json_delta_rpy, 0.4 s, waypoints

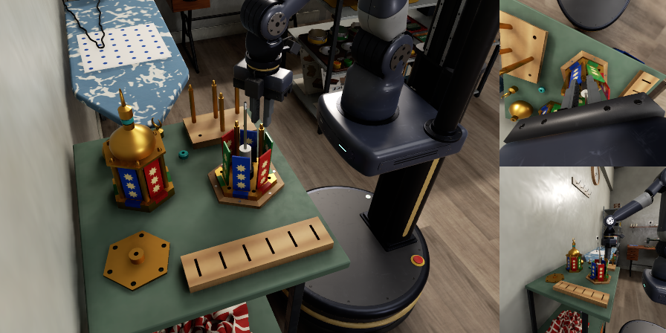R 398 84 149, 0 0 -100, -65 76 0, 18. Base. Camera 671 752 683, -25 -68 -68, -94 34 0

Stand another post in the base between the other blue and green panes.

{"arm": {"position": {"x": 18.5, "y": -59.2, "z": 24.7}, "rotation": {"roll": 0.0, "pitch": 0.4, "yaw": -0.4}, "grip": 0.21}, "base": {"forward": 0.0, "left": 0.2, "turn_left": 0.0}}
